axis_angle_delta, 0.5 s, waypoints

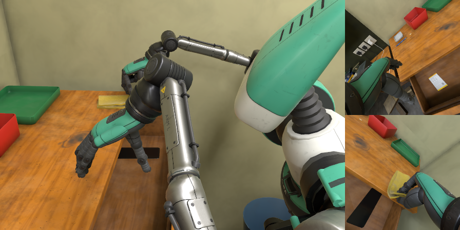R 607 -444 204, 13 2 -99, 99 5 13, 1, tips 14 31 125, 23 47 124, 5 48 126, -9 40 58, -21 41 52. L 547 84 286, 0 0 -100, -100 0 0, 96, tips 15 12 123, 21 -106 124, 4 -106 125, -13 -107 122, -28 -104 102. Camera 405 631 684, 5 -89 -46, -100 -6 0

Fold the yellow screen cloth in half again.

right position: 1.2 0.0 0.5; rotation: -0.07 1.00 -0.01 16.9; gripper: 0.0; thumb: 0.2 1.6 -0.4; index: -0.1 -0.4 -0.2; middle: 0.0 -0.7 -0.3; ring: -0.1 0.2 -0.2; little: 0.0 0.0 -0.1
left position: 0.0 0.0 0.0; rotation: -0.55 0.83 -0.13 0.1
